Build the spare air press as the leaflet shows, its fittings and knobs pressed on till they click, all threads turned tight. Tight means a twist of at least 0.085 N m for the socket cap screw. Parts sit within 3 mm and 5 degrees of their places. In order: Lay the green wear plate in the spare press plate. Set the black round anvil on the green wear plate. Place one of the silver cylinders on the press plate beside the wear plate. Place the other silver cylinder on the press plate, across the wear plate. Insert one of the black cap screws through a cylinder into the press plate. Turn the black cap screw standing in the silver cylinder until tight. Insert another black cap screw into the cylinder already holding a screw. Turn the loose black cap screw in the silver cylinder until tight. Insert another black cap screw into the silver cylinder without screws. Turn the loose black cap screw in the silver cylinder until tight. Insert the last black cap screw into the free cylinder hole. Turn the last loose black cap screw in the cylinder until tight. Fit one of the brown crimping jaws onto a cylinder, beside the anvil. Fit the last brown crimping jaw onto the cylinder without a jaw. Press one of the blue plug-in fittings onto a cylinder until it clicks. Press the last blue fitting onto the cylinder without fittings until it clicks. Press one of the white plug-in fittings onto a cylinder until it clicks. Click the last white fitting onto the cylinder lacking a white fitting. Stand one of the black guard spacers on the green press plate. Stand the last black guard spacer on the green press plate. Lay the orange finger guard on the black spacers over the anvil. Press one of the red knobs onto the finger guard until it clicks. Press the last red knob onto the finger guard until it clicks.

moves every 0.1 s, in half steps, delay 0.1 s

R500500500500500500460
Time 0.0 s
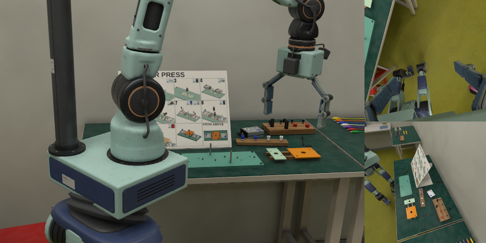C519 R573590522500600500573500432138e494482509

R502506512500498500460
R504514529500492500460
R508522554500486500460
R512532575500482500460
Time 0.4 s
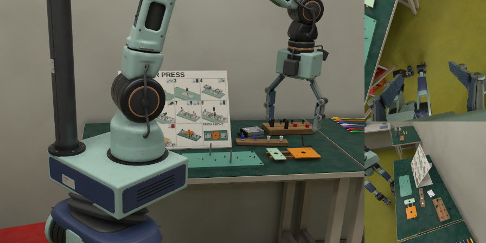C519 R573592527499600500576500435112e496483510

R514538587500480500460
R515540592500478500467
R515538592502476499500
R516540594502476499500
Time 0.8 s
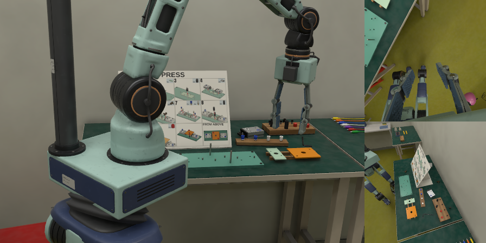C519 R576601546499600499586500448058e505486517

R516540594502478499500
R516540594502478499500
R516540594501478497500
R516540594501476497500
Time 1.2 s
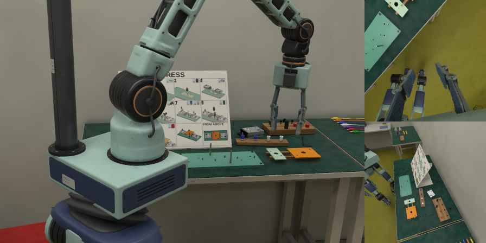C519 R580610566499600499593501464058e515492527

R516540594502476499500
R516540594502478499500
R515540592502478499500
R515540592502478499500
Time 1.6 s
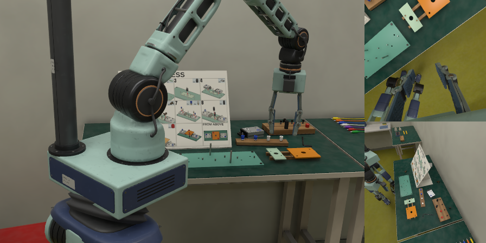C519 R583619587499600499598500481058e524502539

R516540594502476499500
R517540593502476499500
R516538591502478499500
R516540594502478499500
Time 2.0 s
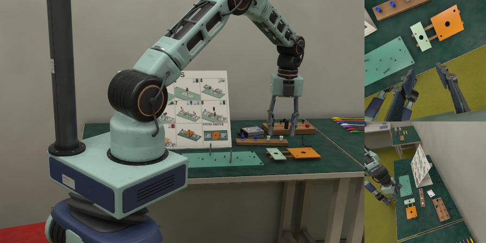C519 R587628608499600499600501499058e531516550

R514548586501480497500
R511558573501482497500
R507558548502488499500
R505550522502494499500
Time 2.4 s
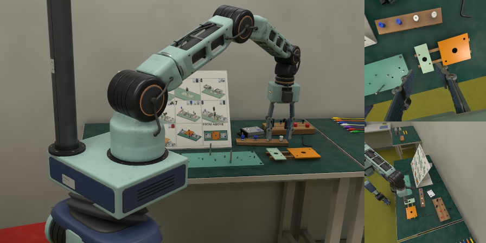C519 R589641626499600499599501514058e536539564

R503532505
hold
hold
hold
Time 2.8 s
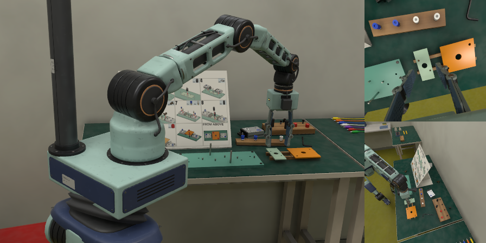C519 R589645627500600499599500515058e536542565

R500502500
R498518501
R496536502502500499500
R499542503
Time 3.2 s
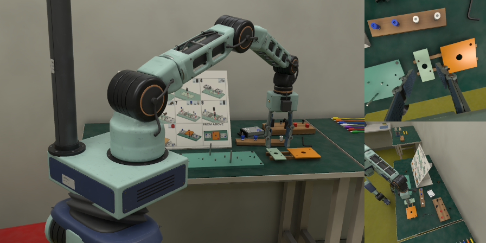C519 R589647627500600500599500515058e537542565

R501534502
R500520500
hold
hold
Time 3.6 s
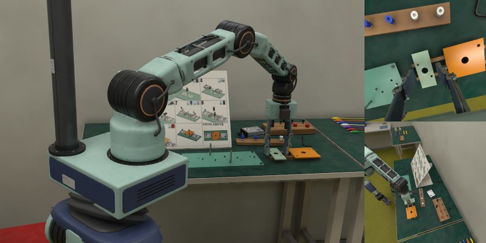C519 R589654627500600500599500515058e537546566

R500500500500500500472
hold
hold
hold
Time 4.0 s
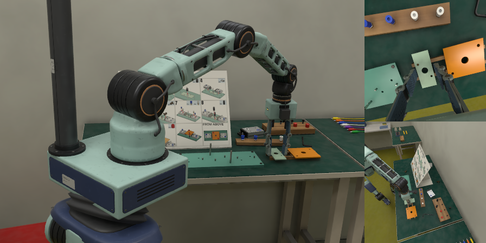C519 R589654627500600500599500515042e537546566

hold
hold
hold
hold
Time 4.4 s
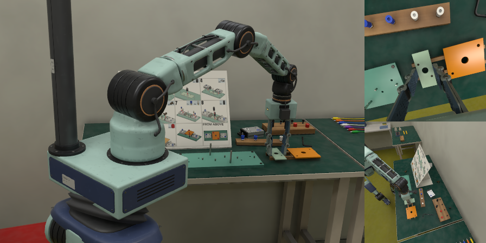C519 R589654627500600500599500515041e537546566

R500496500
R500484500e500484500
R500470500e501472502
R500468500e501470502
R498482501e501482502
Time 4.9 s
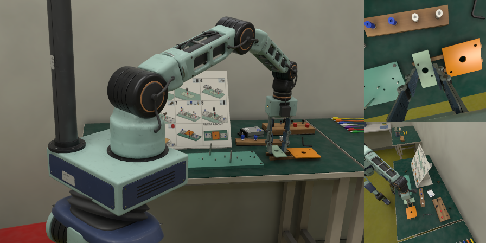C519 R589650627500600500599500515041e537542566

hold
R500500500
hold
hold
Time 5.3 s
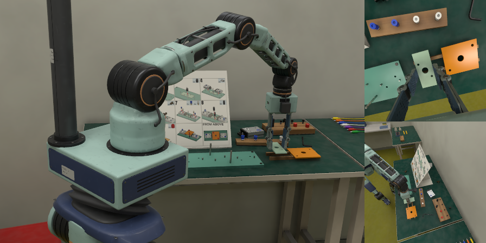C519 R589648627500600500599500515041e537540566

R497476499500502500500
R492454497500508500500
R464446492500530500500
R435454484501556502500
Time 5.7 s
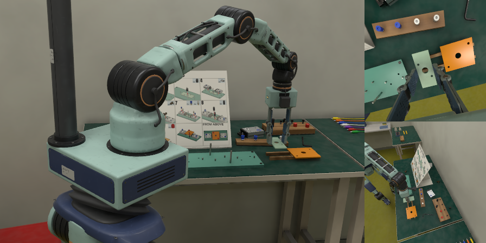C519 R588641626501600501600499509041e536536565

R415472480499572503500
R408490476499580503500
R406502477498584501500
R406500477498582501500
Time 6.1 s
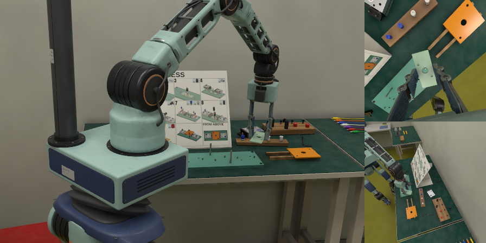C519 R566636621501600501585500448041e521515564

R405500478499584503500
R406500477499584503500
R409502478499580503500
R419504479500570500500
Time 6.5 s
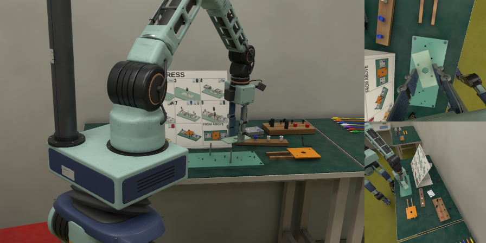C519 R548636617500600500545500411041e510508565

R445518486500548500500
R471530493499526503500
R492524497499510503500
hold
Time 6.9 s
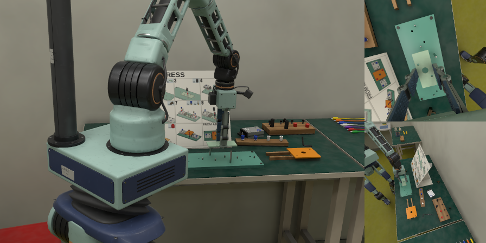C519 R538641614500600500515500401041e501505567

R498498501500500500500
hold
R500500500
R499504498499500498500
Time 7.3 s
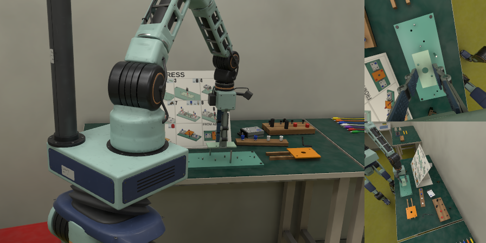C519 R538641614500600500514500401041e501505567

R497506499
R497508499499500498500
R499510498
R500512500
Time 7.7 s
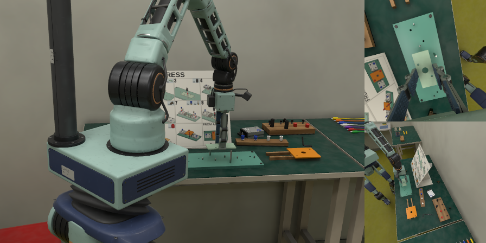C519 R537642614501600500514499401041e500506568

R500510500
R500510500
R500510500
R500510500
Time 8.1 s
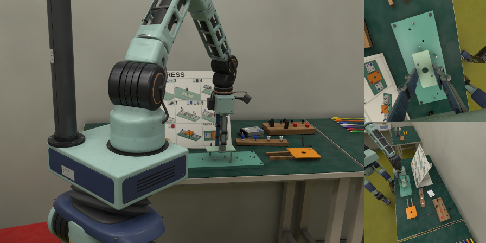C519 R537645614501600499514499401041e501507569

R500510500
R500510500
R500510500
R500510500
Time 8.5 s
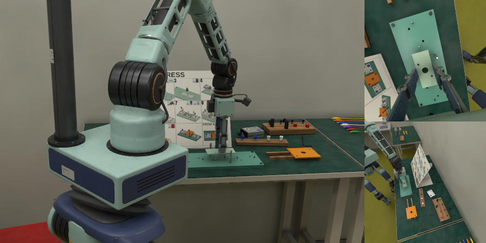C519 R537647614501600500514499401041e501509570

R500510500
R500510500
R500510500
R500510500
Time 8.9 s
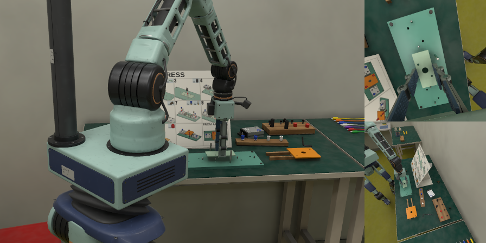C519 R537649614501600499514499401041e502510571

R500510500
R500510500
R500510500
R500510500
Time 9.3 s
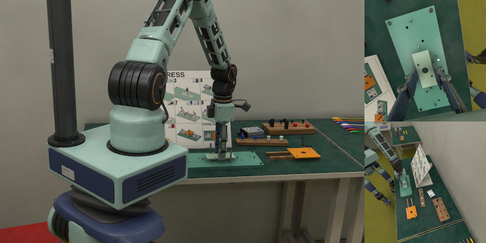C519 R537652614501600499514499401041e502511572

R500510500
R500510500
R500510500
R500500500
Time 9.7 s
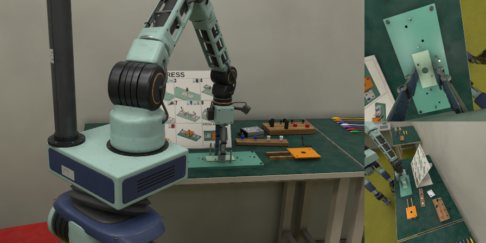C519 R537654614501600500514499401041e503513573

hold
hold
hold
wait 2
R500500500500500500510
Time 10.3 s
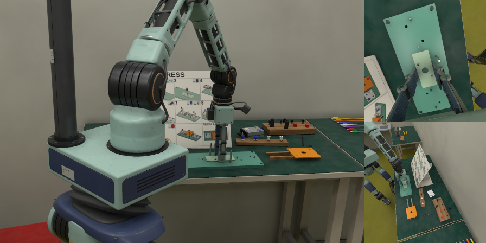C519 R537654614501600500514499401041e503513573

hold
hold
hold
hold
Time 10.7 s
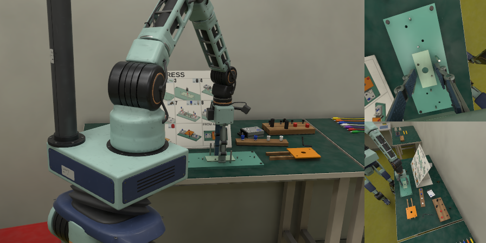C519 R537654614501600500514499401051e503513573

R500486500
R500466500
R504442498
R510428497500496500500
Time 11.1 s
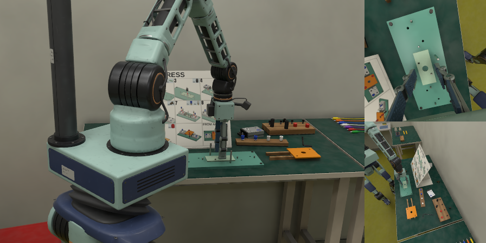C519 R537648614501600500514499401051e502511571

R536438495498490501500
R567458490498484501479
R587482486498480501500
R591494484500478500500
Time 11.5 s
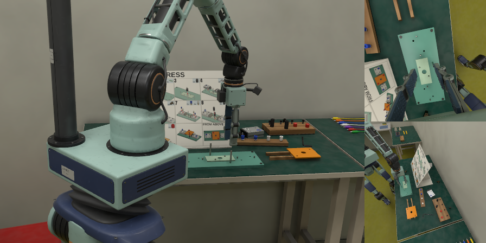C519 R548637612501600499523499403045e504505565

R592500485500476500500
R586502486500478500500
R569500489500484500500
R545500492500488500500
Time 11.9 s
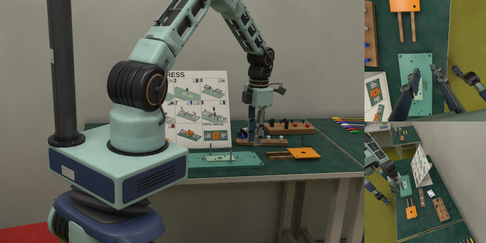C519 R567637609500600499539499408030e516509563

R525500496
hold
hold
hold
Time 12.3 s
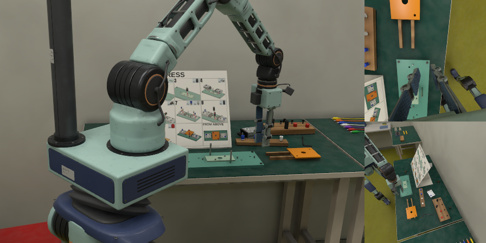C519 R572637608500600499543499410030e520512562

hold
B501499501
B502497503
B504494506
B507491509
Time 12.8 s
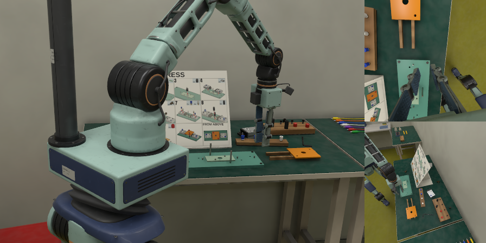C519 R572636609501600499543499410030e521511562

B509488512
B510486514
B512484516
B514481519
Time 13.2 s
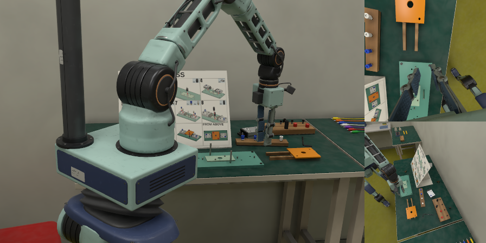C519 R574637611501600499546499411030e524511563

B516479522
B518477524
B519475526
B521472528
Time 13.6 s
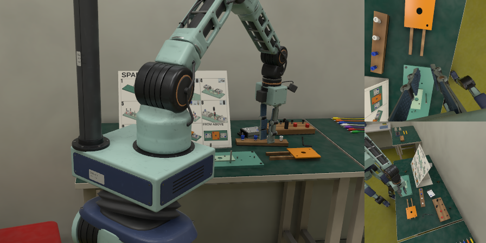C519 R578636618501600499553499415030e534511566

B522471529
B524469531
B525468533
B526467535
